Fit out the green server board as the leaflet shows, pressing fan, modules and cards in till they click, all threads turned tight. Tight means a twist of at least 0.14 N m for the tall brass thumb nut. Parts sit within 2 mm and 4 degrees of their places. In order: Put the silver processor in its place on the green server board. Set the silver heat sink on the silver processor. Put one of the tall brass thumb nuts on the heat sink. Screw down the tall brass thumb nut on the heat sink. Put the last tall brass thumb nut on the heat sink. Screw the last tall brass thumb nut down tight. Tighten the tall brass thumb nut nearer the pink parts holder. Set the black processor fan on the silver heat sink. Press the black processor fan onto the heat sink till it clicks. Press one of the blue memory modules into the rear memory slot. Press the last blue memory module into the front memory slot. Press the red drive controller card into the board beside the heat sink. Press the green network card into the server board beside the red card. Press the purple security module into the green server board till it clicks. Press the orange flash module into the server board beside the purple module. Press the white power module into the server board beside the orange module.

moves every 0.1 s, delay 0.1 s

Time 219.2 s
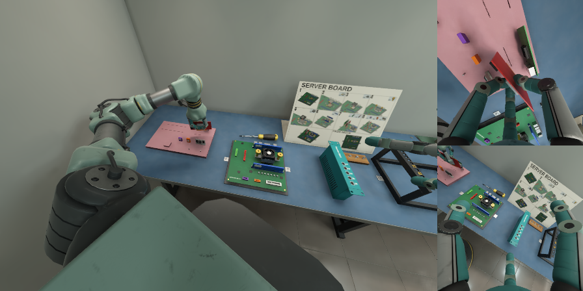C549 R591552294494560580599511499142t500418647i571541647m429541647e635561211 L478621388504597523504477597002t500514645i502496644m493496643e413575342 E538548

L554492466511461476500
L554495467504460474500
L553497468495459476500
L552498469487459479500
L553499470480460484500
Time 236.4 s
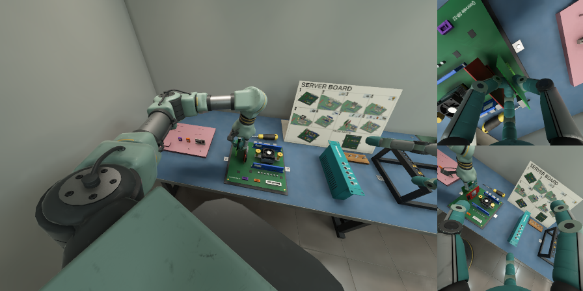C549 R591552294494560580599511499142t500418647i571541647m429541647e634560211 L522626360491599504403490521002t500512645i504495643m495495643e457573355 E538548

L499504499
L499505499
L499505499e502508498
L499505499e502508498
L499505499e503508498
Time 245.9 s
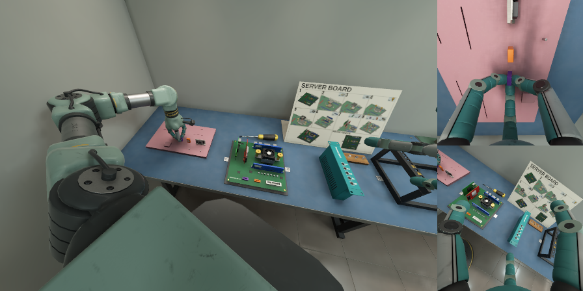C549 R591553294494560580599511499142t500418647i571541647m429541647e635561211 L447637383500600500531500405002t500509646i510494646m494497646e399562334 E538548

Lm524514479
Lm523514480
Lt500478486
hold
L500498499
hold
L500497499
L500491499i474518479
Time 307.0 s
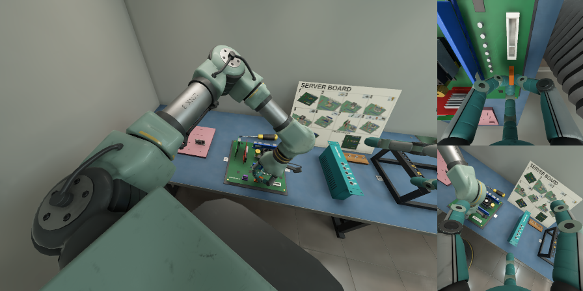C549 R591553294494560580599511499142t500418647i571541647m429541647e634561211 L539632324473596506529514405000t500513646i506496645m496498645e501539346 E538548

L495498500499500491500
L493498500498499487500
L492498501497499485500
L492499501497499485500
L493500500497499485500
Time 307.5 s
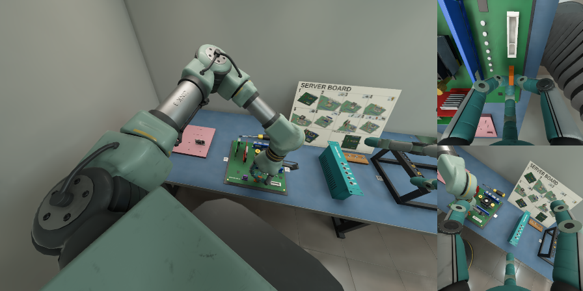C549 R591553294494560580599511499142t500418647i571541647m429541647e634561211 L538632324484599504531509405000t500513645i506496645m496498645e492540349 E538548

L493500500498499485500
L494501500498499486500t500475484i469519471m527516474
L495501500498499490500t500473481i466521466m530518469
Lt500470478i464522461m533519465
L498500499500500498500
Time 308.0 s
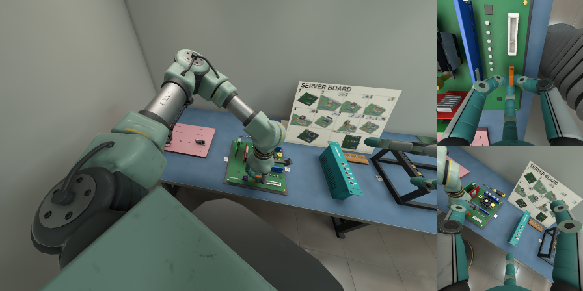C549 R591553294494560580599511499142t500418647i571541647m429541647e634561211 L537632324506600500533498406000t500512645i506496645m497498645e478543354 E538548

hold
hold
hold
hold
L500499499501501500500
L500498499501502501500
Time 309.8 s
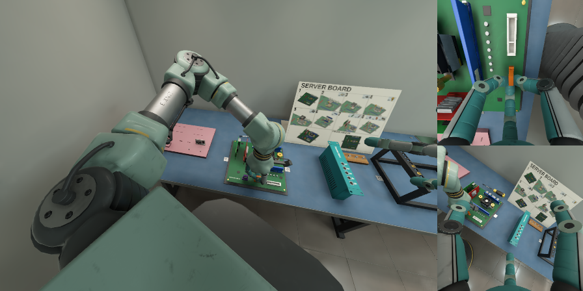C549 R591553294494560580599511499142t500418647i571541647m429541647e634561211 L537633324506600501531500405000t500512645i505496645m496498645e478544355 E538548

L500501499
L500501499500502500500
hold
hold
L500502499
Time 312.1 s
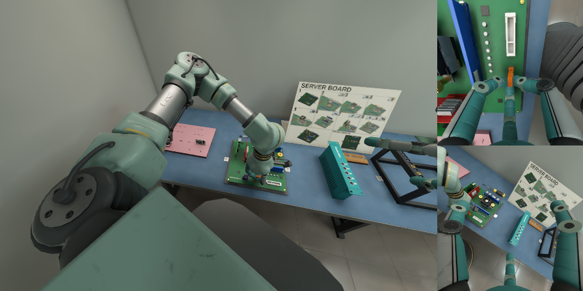C549 R591553295494560580599511499142t500418647i571541647m429541647e635561212 L537633325506600501529499404000t500511644i504494645m496497645e479545355 E538548

L500498499e501502500
L499496499m531519468e500502500
Li468521468
Lm530518469
Lt500476484i470520471m528517472
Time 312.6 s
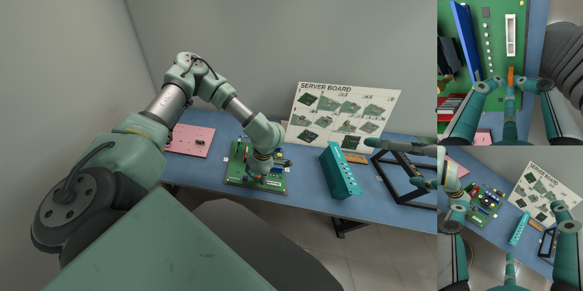C549 R591553294494560580599511499142t500418647i571541647m429541647e634561211 L537633324506600501529500404000t500511644i505494645m497497644e478545355 E538548

L499499500t500482489i476517479m523514480
Lt500482490i476516480m522513481
hold
Lt500480488i475517478m524514479
Lt500477485i472518474m526515476
L499499499501501502500t500474483i469520470m529517472
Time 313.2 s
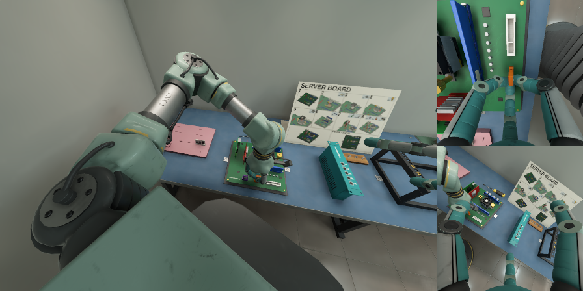C549 R591553294494560580599511499142t500418647i571541647m429541647e634561211 L537633324506600501529499404000t500512645i505495645m496498645e478545355 E538548

L500499499501501504500t500478486i473517476m525514478
L501499499501502505500
L500499499501501504500t500478486
L500500499t500475484i470520471m528516473
L499502500t500472481i467521466m531518468
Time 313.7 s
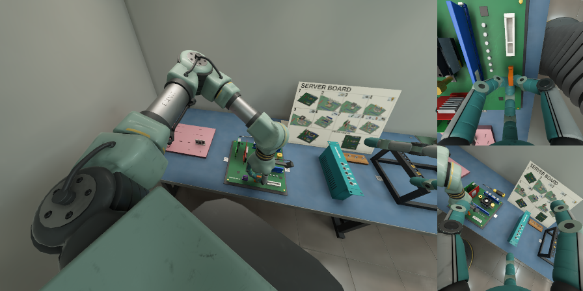C549 R591553294494560580599511499142t500418647i571541647m429541647e634561211 L537633324502600502527502404000t500512644i505495645m496498645e481544354 E538548

L499504500t500475483i470520471m528516473
L499506499t500472480i467521466m531518468
L500508499t500470477i465523461m534520463
L501510499t500470478
L501510499
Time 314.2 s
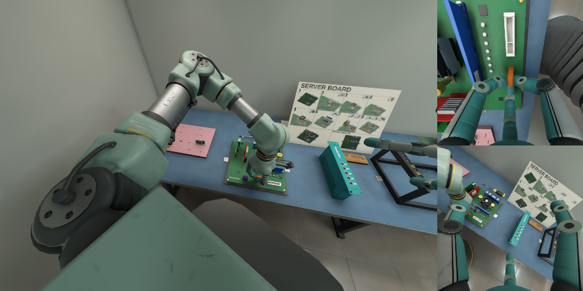C549 R591553294494560580599511499142t500418647i571541647m429541647e635561211 L537633324501600503527502404000t500511644i504494645m497497644e482544354 E538548

L501510499t500472480m534521462
hold
hold
L501507500
L500504500t500474482i467524465m533520465
L500502500t500474483i468523466m532520466
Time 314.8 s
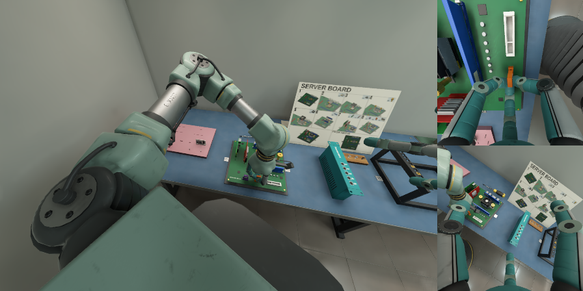C549 R591553295494560580599511499142t500418647i571541647m429541647e635562212 L538634325501600503527502404000t500510643i504493644m496497644e483545354 E538548

L500500499
L499498499t500475483i468523467m531519467
L499497499
L499497499i469522468m531518469
hold
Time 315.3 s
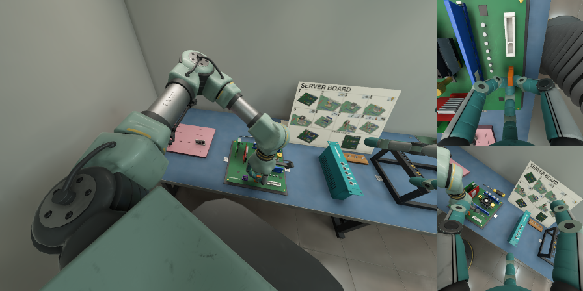C549 R591553294494560580599511499142t500418647i571541647m429541647e634561211 L537633324501600502527502404000t500511644i504494645m497498644e481544354 E538548

Lt500476485i470520471m528517473
Lt500482489i476517479m523513480
Lt500482490i477517480m522513482
hold
hold
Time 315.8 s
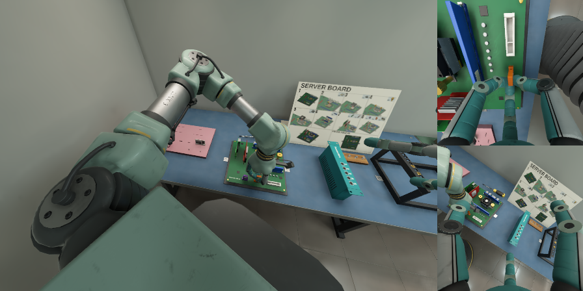C549 R591553294494560580599511499142t500418647i571541647m429541647e634561211 L537633324501600503527502404000t500512644i504494645m497498644e482543354 E538548

L498499499501500500500t500475483i470520471m529517472
L498499499502500501500t500472480i467522465m532518467
L498499499504500501500i467521466m531518468
L498499499504500501500t500477485i473518475m526515476
L498499499503500501500t500479487i475518477m525514478
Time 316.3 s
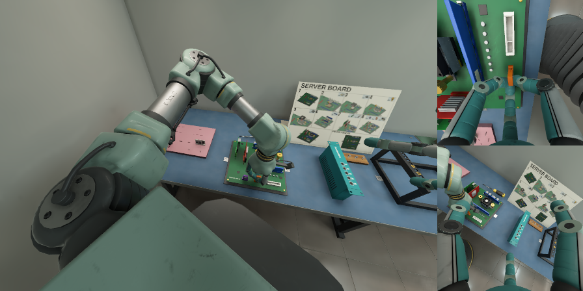C549 R591553294494560580599511499142t500418647i571541647m429541647e634561211 L537632324500600504527504404000t500511644i504494645m496498644e483543353 E538548

L498499500
Li477519478m525511478
L499499500t500479485i475521472m528513473
Lt500502503i504504503m499496504
Li504505503
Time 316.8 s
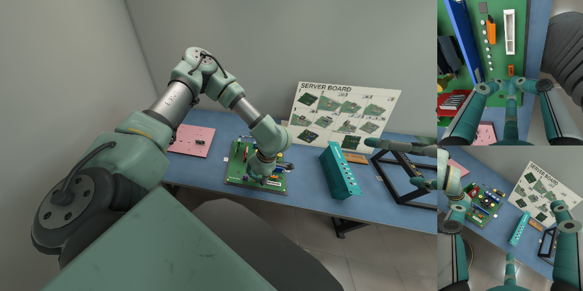C549 R591553294494560580599511499142t500418647i571541647m429541647e634561211 L537633324499600507527507404000t500510643i500493643m498502643e484542353 E538548

hold
Lt500495500
Lt500494500
hold
Lt500493499
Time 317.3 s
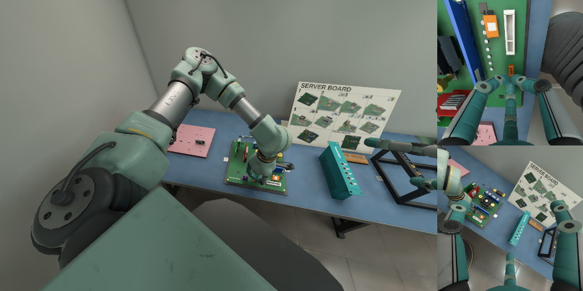C549 R591553294494560580599511499142t500418647i571541647m429541647e634561211 L537633324499600507527507404001t500511647i507496648m495498647e484542353 E538548

Lt500495497i492504496m506503496
Lt500495497m507504496
hold
L500496500i492504496
L501492500499501500500i493504496m506503497
L506489500497504500500t500498499i496502497m502501498
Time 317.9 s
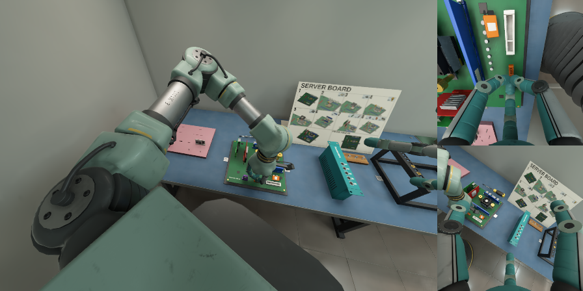C549 R591553294494560580599511499142t500418647i571541647m429541647e634561211 L537632324499600507527507404000t500509647i507497648m495497647e484542353 E538548

L511488499495506500500t500510500i508495499m491495500
L518489499493509500500t500520499i519489499m480489499
L524491499490512499500t500522499i521488499m478487499
L527494499488514499500m483490500
L527496500488515498500t500507500
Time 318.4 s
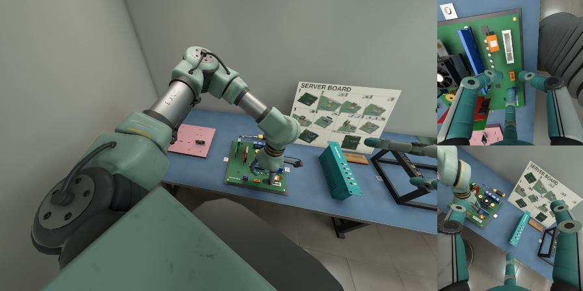C549 R591553294494560580599511499142t500418647i571541647m429541647e634561211 L542628324499600499518500402031t500526647i520489647m480489646e485541352 E538548

L526499500488514498500i503498500m497498500
L524500500489513497500
L522502499491512497500
L520502499492510498500
L517504499494508498500
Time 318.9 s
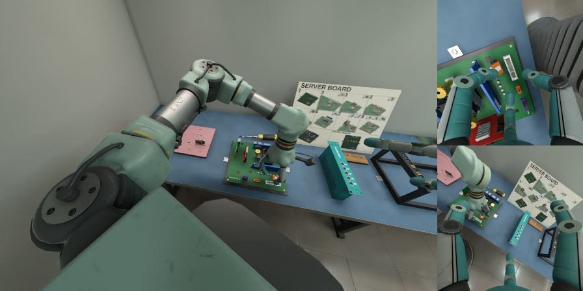C549 R591553294494560580599511499142t500418647i571541647m429541647e634561211 L553628323500599483498483401049t500533647i528484646m472484646e489548352 E538548

L513505499495506498500
L509507500
L505506500498502499500
L502505500
hold
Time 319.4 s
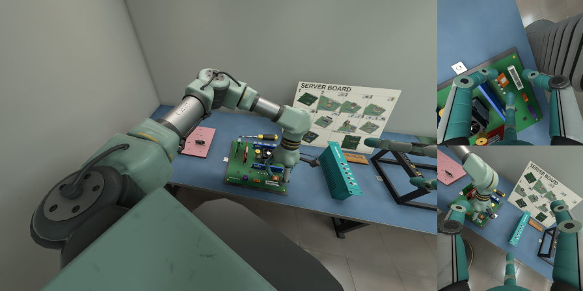C549 R591553294494560580599511499142t500418647i571541647m429541647e634561211 L559631323500597476489476403049t500533647i528484646m472484646e493554350 E538548

hold
hold
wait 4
L498501499500501500500
L498504499
L498507499
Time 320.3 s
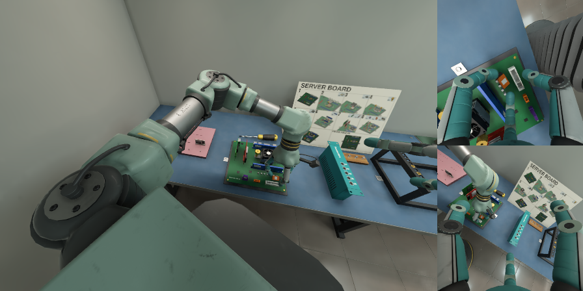C549 R591553294494560580599511499142t500418647i571541647m429541647e634561211 L559632323500597476489476404049t500533647i528484646m472484646e493554350 E538548

L499508499
L499507499
L499505499
L499504500
L499503500
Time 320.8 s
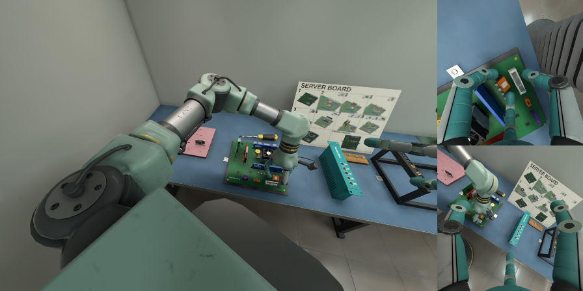C549 R591553294494560580599511499142t500418647i571541647m429541647e634561211 L559635323500597476488476404049t500533647i528484646m472484646e493557350 E538548

L498503500
L498503499
hold
L499501499
hold
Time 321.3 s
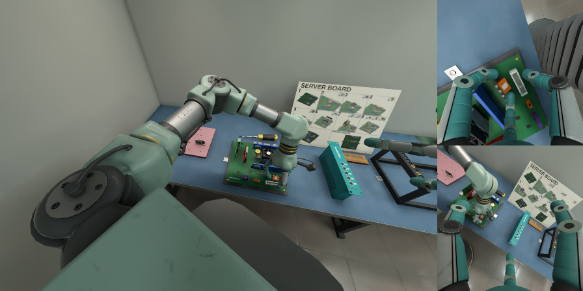C549 R591553294494560580599511499142t500418647i571541647m429541647e634561211 L559637323500597476488476404049t500533647i528484646m472484646e494558350 E538548

hold
Lt500496500i497501501m503501501
Lt500495500i496502501
Lt500495500m504502500
Lt500498500i498501500m502501500
Lt500496499i495503498m506503498
Lt500494498i492504497m508504497
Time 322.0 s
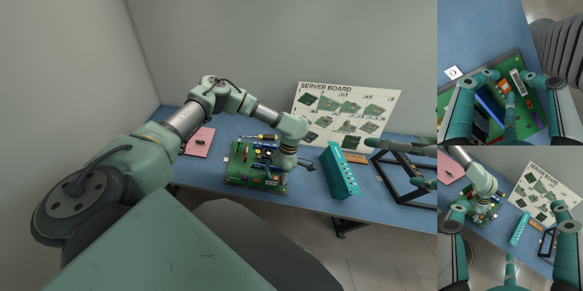C549 R591553294494560580599511499142t500418647i571541647m429541647e634561211 L559637323500597476488476404040t500527647i524486647m475486646e494558350 E538548

hold
Lm507503498
hold
Lt500499500
Lt500504502i501498501m499497502
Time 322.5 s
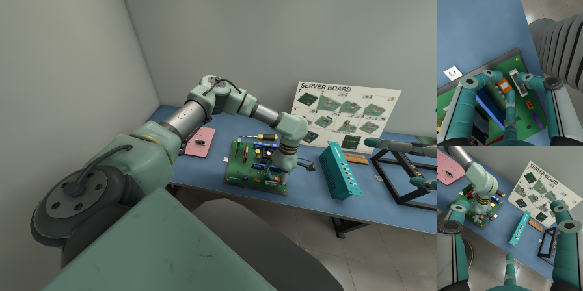C549 R591553294494560580599511499142t500418647i571541647m429541647e634561211 L559637323500597476488476404030t500522645i521489646m479490645e494558350 E538548

Li501497501m498497502
Li501497501m498497502
Lm499497501
Li501498501
hold
hold
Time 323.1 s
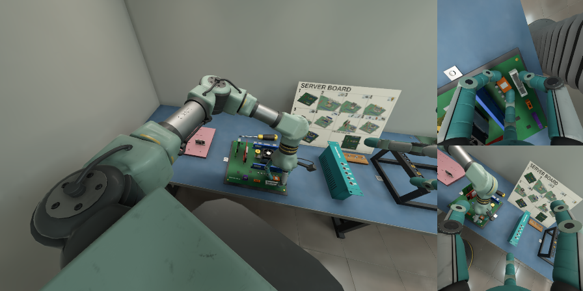C549 R591553294494560580599511499142t500418647i571541647m429541647e634561211 L559637323500597476488476404035t500525647i522487647m478487647e494558350 E538548

hold
L499499501497500500500
L499499502493500500500t500497500i497501500m502500500
L499499502493500500500t500496499i495503498m505502498
Lt500494498i492505497m508504497
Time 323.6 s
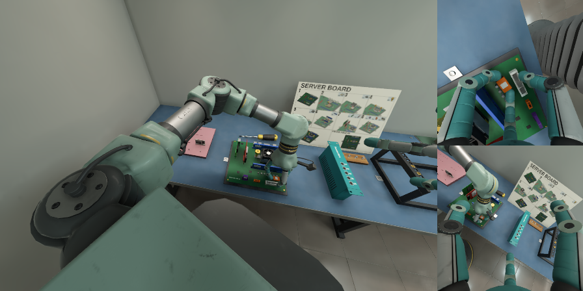C549 R591553294494560580599511499142t500418647i571541647m429541647e634561211 L560637323500596473488473404035t500525647i522487647m478487647e493559350 E538548

hold
Lt500496499i492504497m507504498
Li492503497
Lt500499500
Lt500504502i498498500m501497501
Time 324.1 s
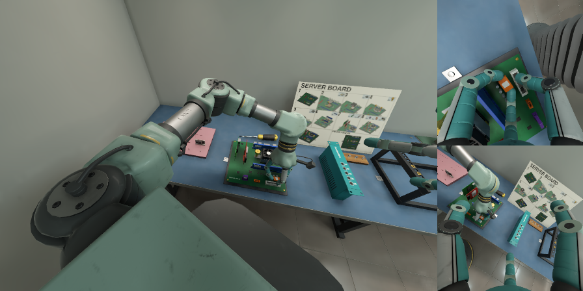C549 R591553294494560580599511499142t500418647i571541647m429541647e634561211 L559637323499595469488470405026t500518645i521490646m480492646e493560350 E538548

Lm501496501
Li497497500m501496501
Lm502497500
Lt500501500i496498500
Lm503497500
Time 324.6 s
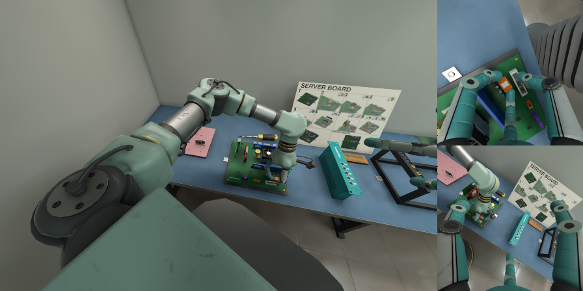C549 R591553294494560580599511499142t500418647i571541647m429541647e634561211 L560637323499595469488470405031t500522647i521489647m479489647e493560350 E538548

Lm503498500
L498498500
L498497500i495499499m504498499
Lm504499499
L499495499
L499493499i495501498
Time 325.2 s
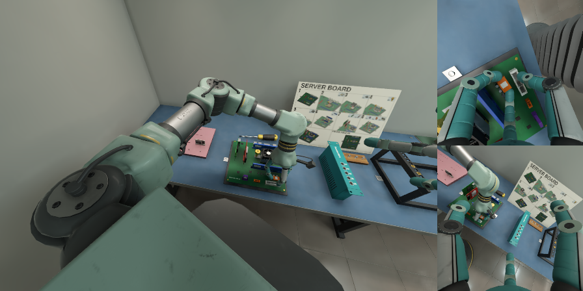C549 R591553294494560580599511499142t500418647i571541647m429541647e634561211 L559636323499595469488470405032t500523647i521487648m479487647e493560350 E538548

L499492499m505501498
L499491500i494502498
L499492500m505502498
Lm505502498
Li493502497
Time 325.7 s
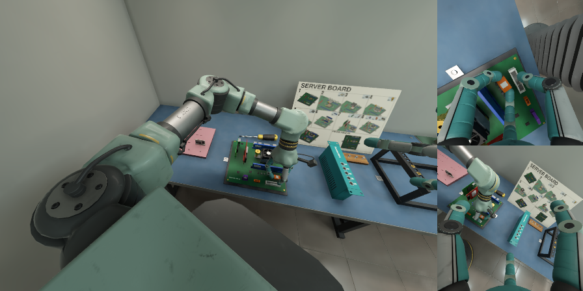C549 R591553294494560580599511499142t500418647i571541647m429541647e634561211 L560634323500595470488470405032t500523647i521487648m479487647e493558350 E538548

Li493503497m506501498
hold
hold
Lm506501499
L493497500i492502497
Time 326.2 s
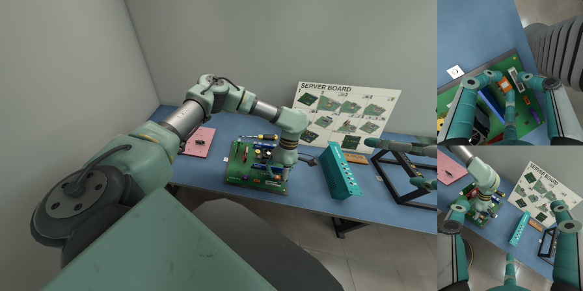C549 R591553294494560580599511499142t500418647i571541647m429541647e634561211 L559633323499595469488470405031t500523647i521489647m479489647e493557350 E538548

L483493502m507501499
L473490505m507501498
L467490507500501499500
L462492507499502498500i491502496
L458494508499503496500m507501498
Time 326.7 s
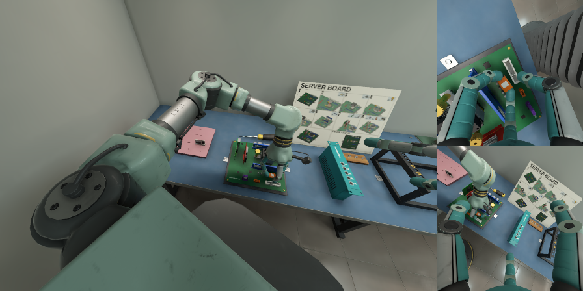C549 R591553294494560580599511499142t500418647i571541647m429541647e634561211 L553631325500595470488470405031t500523647i521489647m480489647e486555353 E538548

L456496508499503494500
L454497508499503493500m508500497
L454498507499504493500i490502496
L453498507499504493500
L455499506499504494500
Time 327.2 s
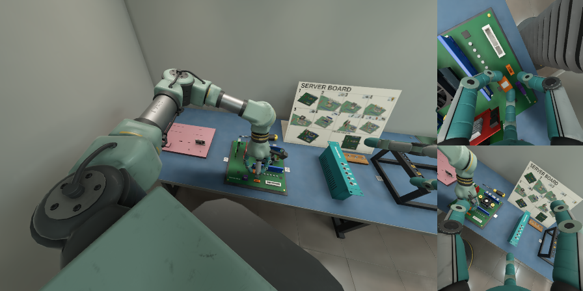C549 R591553294494560580599511499142t500418647i571541647m429541647e634561211 L535630328506595468481470407030t500523647i521489647m480489647e464556357 E538548

L457500505499503494500m508500498
L460500503499503495500i489502496
L462500502499503495500m509499498
L464502501499503495500
L467505501499503495500
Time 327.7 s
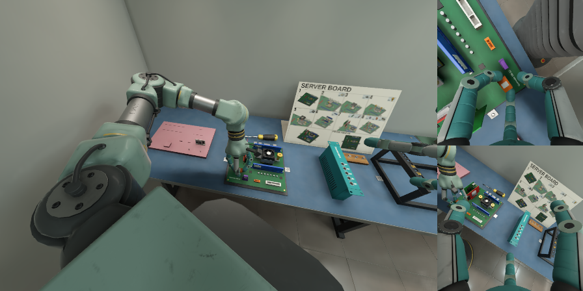C549 R591553294494560580599511499142t500418647i571541647m429541647e635561211 L518630330513593466474470408030t500523647i521489647m479489647e443558356 E538548

L473509500499502496500i488502496
L482512500m510500497
L491512499
L496508499m510501497
L499503499i487502496
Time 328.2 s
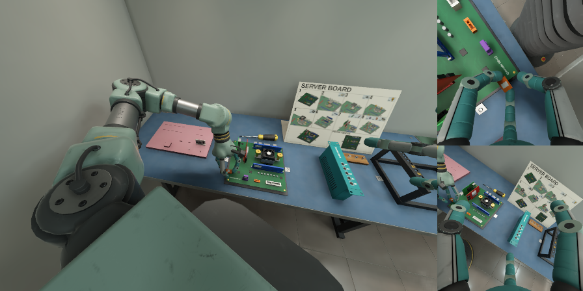C549 R591553294494560580599511499142t500418647i571541647m429541647e635561211 L508634331517592465470471409031t500523647i521489647m480488647e431561352 E538548

Li487502495
hold
Li487503495m511501497
Lm511501496
L500499499
Li486503494m511502496
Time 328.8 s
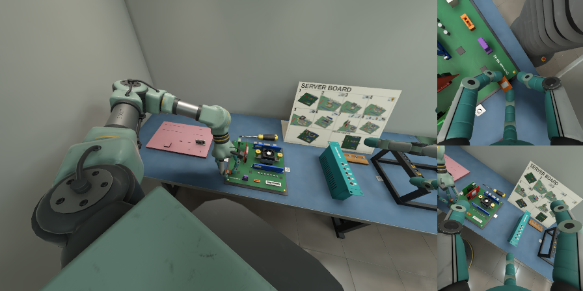C549 R591553294494560580599511499142t500418647i571541647m429541647e635561211 L508635331516592465470471409031t500523647i521488647m480488647e431561352 E538548

hold
hold
L501499498
Lm512501496
hold
